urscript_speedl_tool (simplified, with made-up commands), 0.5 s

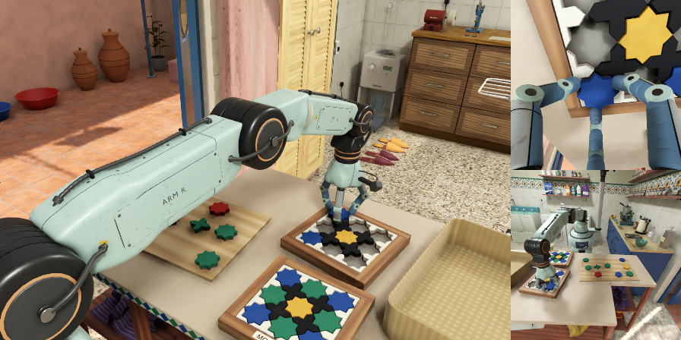R 213 597 880, 0 100 1, -99 0 -17, 45, tips 0 -30 146, 27 15 147, -26 15 146. Base. Camera 641, 0 48 88, 100 0 0

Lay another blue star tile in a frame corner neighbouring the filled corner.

speedl(in_tool([0.000, 0.000, 0.000, 0.00, 0.00, 0.00]), a=5)
rq_move(160)
set_thumb([0.000, -0.015, 0.002])
set_index([0.019, 0.010, 0.003])
set_middle([-0.016, 0.006, 0.002])
set_base([0.000, 0.000, 0.000])
